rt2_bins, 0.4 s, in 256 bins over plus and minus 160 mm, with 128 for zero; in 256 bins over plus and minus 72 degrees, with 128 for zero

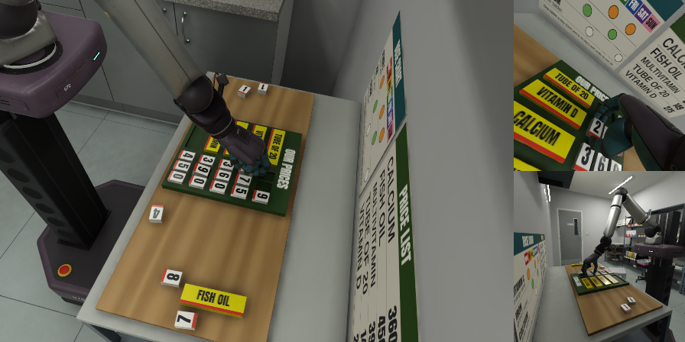R 553 -21 44, 0 0 -100, 100 0 0, 32, tips 15 23 124, 24 70 125, 6 69 125, -10 43 56, -22 42 51. Base. Camera 642 -515 682, -8 61 -79, 97 22 7

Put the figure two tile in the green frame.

0 128 128 128 128 128 128 152 128 121 129 128 132 129 128 132 129 128 127 128 128 128 128 128 128 128
